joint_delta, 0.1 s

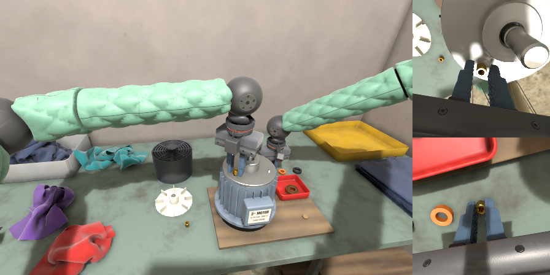R joints -42 122 14 110 104 -52 45, 668 -523 17, 0 0 -100, 24 97 0, 12. L joints 96 2 -85 107 97 -93 -130, 526 -270 210, 0 0 -100, -81 -58 0, 21. Torso joints 622. Camera 147 -39 566, 81 -31 -50, -36 -93 0

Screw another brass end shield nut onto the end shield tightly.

R500500500500500500500488 L511501490501506512763500
